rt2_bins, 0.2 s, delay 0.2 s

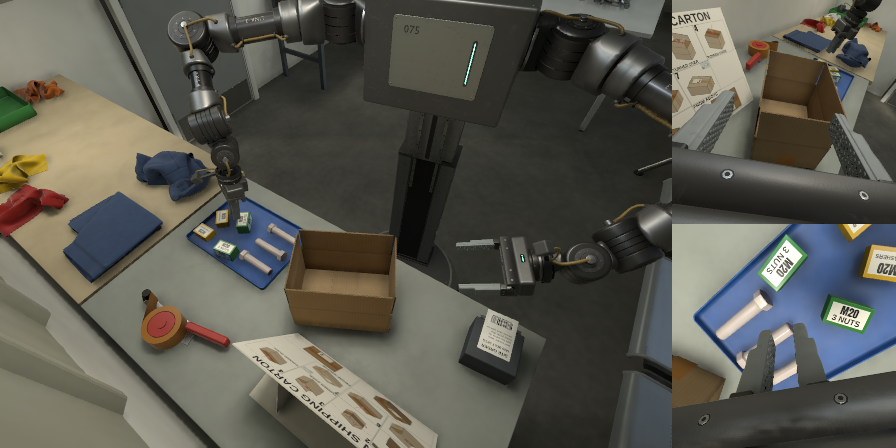R 460 -454 165, 20 -3 -98, -58 -81 -9, 19. L 502 191 321, 25 -93 -26, -97 -26 0, 90. Base. Camera 945 133 941, -56 -29 -78, -41 91 -4

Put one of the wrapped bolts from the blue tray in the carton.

0 127 143 118 135 136 83 181 128 128 128 128 128 128 47 128 128 128
